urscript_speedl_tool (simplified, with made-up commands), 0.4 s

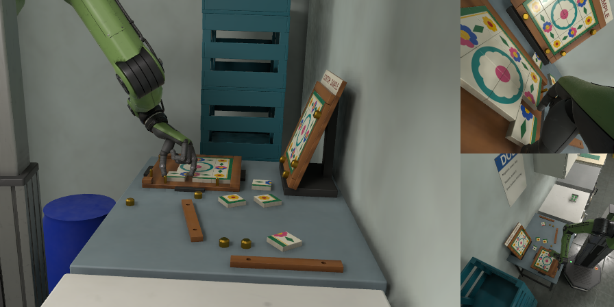R -131 408 1229, 2 91 -41, 98 -11 -19, 42, tips 15 8 124, 14 85 125, 6 44 74, -10 40 66. Base. Camera 1283, 1 27 96, 100 -3 0

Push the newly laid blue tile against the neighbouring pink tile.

speedl(in_tool([0.012, 0.045, -0.001, -0.07, -0.06, -0.08]), a=5)
rq_move(145)
set_thumb([0.000, 0.000, 0.000])
set_index([0.000, 0.000, 0.000])
set_middle([0.000, 0.000, 0.000])
set_ring([0.000, 0.000, 0.000])
set_base([0.000, 0.000, 0.000])
